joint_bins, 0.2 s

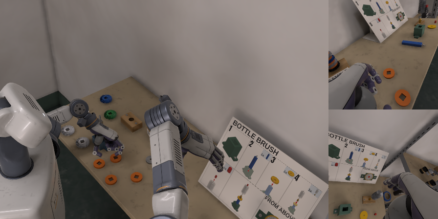R joints 111 11 -81 96 -106 97 -97, 518 59 1214, 0 0 -100, 100 0 0, 96, tips 15 -12 123, 21 106 124, 4 106 125, -13 107 122, -28 104 102. L joints -46 27 52 124 85 -73 -15, 260 415 888, -2 -42 -91, -100 4 0, 30, tips 15 -15 110, 16 -77 110, 6 -43 74, -10 -40 66, -21 -40 59. Torso joints 725. Base. Camera 299 -742 2116, 11 75 -65, 99 -12 3

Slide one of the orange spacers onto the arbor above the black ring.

128 128 128 128 128 128 128 255 128 128 128 128 128 128 128 128 128 128 128 128 128 128 128 132 121 106 125 115 138 118 62 128 126 128 128 131 127 128 128 126 128 128 126 128 128 127 128 128 128 128
